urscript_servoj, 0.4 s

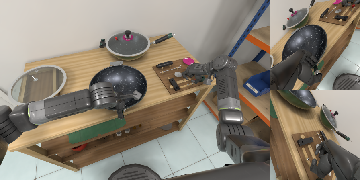R joints 25 26 13 78 44 -80 -60, 522 -416 54, 12 -14 -98, 76 65 0, 6, tips 18 32 106, 18 62 108, 7 44 74, -10 40 66, -21 39 59. L joints 59 25 -82 115 40 -86 78, 368 -5 90, -23 -6 -97, -96 17 21, 42, tips 16 -17 124, 21 -76 125, 4 -72 125, -12 -71 122, -27 -71 109. Torso joints 386. Base. Head -10 52. Camera 66 -15 631, 60 -11 -79, -17 -98 0
servoj([0.4367, 0.4527, 0.2310, 1.3598, 0.7704, -1.4024, -1.0473]) # right
rq_move(238) # right
set_thumb([0.018, 0.032, 0.106]) # right
set_index([0.018, 0.062, 0.108]) # right
set_middle([0.007, 0.044, 0.074]) # right
set_ring([-0.010, 0.040, 0.066]) # right
set_little([-0.021, 0.039, 0.059]) # right
servoj([1.0379, 0.4293, -1.4232, 1.9992, 0.6962, -1.4963, 1.3655]) # left
rq_move(142) # left
set_thumb([0.016, -0.017, 0.124]) # left
set_index([0.021, -0.076, 0.125]) # left
set_middle([0.004, -0.072, 0.125]) # left
set_ring([-0.012, -0.071, 0.122]) # left
set_little([-0.027, -0.071, 0.109]) # left
set_torso([0.386])
set_base([0.000, 0.000, 0.0000])
set_head([-0.1737, 0.9088])

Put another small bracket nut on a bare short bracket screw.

servoj([0.4273, 0.4487, 0.2304, 1.3419, 0.7703, -1.3756, -1.0647]) # right
rq_move(239) # right
set_thumb([0.017, 0.032, 0.106]) # right
set_middle([0.006, 0.044, 0.074]) # right
set_little([-0.021, 0.039, 0.060]) # right
servoj([1.0360, 0.4292, -1.4236, 1.9949, 0.7002, -1.4932, 1.3630]) # left
rq_move(181) # left
set_thumb([0.015, -0.029, 0.123]) # left
set_index([0.021, -0.072, 0.125]) # left
set_middle([0.004, -0.068, 0.125]) # left
set_ring([-0.012, -0.070, 0.122]) # left
set_base([0.000, 0.000, 0.0001])
